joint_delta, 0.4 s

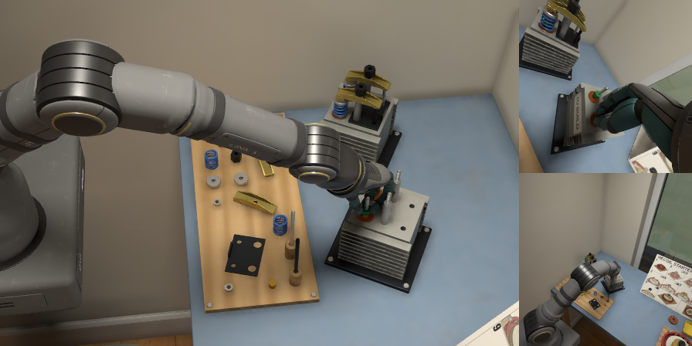R joints 27 42 27 91 4 18 -36, 601 -6 111, 0 0 -100, 94 35 0, 5, tips 13 30 105, 20 46 105, 5 50 105. Torso joints 579. Base. Camera 355 -720 1071, 8 64 -77, 99 -12 0

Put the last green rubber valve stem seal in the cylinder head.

R500500500500500500500502t500499500i500501500m500501500 B500500500
